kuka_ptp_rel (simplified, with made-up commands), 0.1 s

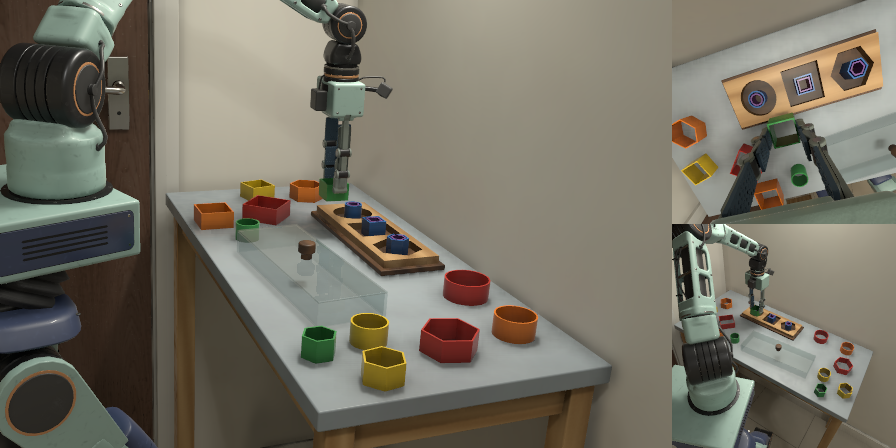R joints -33 48 -48 91 39 60 -4, 574 14 111, 0 0 -100, -38 -93 0, 42. Torso joints 344. Base. Camera -462 -1088 522, 65 69 -31, 74 -67 6

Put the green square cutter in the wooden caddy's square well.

PTP_REL {A1 2.41, A2 0.79, A3 0.36, A4 -2.00, A5 -0.15, A6 0.58, A7 -1.43}
GRIP(40.2)
